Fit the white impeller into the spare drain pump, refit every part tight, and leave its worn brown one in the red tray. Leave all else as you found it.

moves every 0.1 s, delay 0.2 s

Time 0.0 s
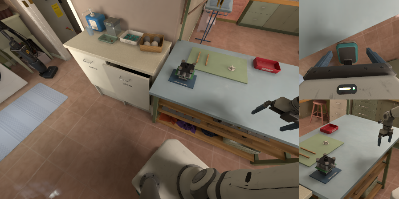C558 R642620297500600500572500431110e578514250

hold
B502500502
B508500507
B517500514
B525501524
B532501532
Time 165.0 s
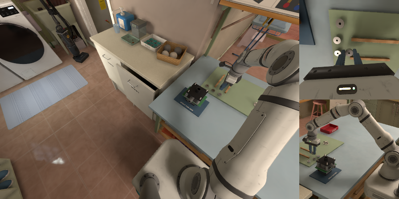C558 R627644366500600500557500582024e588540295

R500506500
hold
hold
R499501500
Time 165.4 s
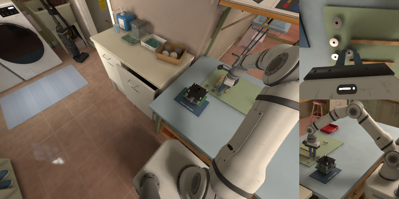C558 R627650366500600500558500581024e589542298

R499500500500500500510
R499500500500500500508
hold
hold
R500497499
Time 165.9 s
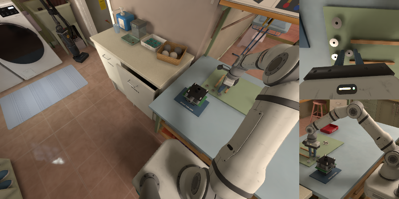C558 R627650366500600500558500581033e589542298

R500487500
R498475499500501500507
R492462497500509500500
R483454493500518500500
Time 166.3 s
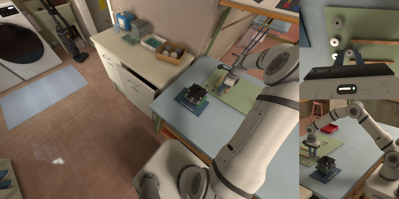C558 R627648366500600500558500581032e589541297

R473455489500528500500
R464462486500534500500
R458470484500537500500
R455475483499538500500
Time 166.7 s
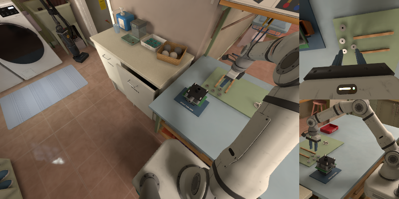C558 R621631363500600500576500565039e582532289

R453481481499538500500
R451485481500538500500
R450489480500538501500
R451492481500538501500
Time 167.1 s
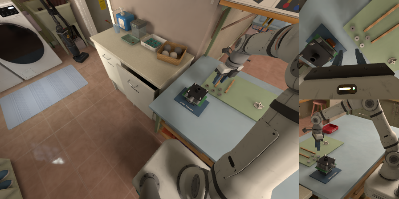C558 R602620356500600500599499516039e571522278

R457497483500538501500
R464500486499537500500
R474502489499532501500
R483503494500525501500
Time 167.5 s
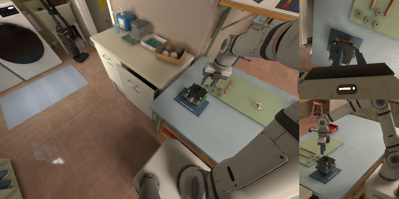C558 R582617349500600501592500462039e562516268

R492502497500514500500
R498501499500505500500
R500500500
hold
